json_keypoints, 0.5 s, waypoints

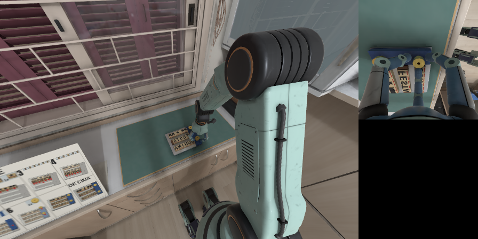R 372 -84 59, 0 1 -100, -87 50 1, 35, tips 0 -25 146, 22 13 147, -22 13 146. Base. Camera 49 179 685, 60 -26 -75, -40 -92 0
{"arm": {"points": [372.9, -85.1, 178.8, 396.5, -98.2, 58.7, 348.5, -70.7, 59.0], "thumb": [0.0, -25.4, 146.1], "index": [22.3, 12.6, 146.5], "middle": [-22.3, 13.3, 146.3]}, "base": [0.0, 0.0, 0.000]}

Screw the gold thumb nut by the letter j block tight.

{"arm": {"points": [372.7, -85.1, 178.8, 391.2, -95.3, 58.7, 353.5, -73.7, 58.9], "thumb": [0.0, -20.4, 146.1], "index": [15.6, 9.1, 145.6], "middle": [-16.9, 9.8, 145.4]}}
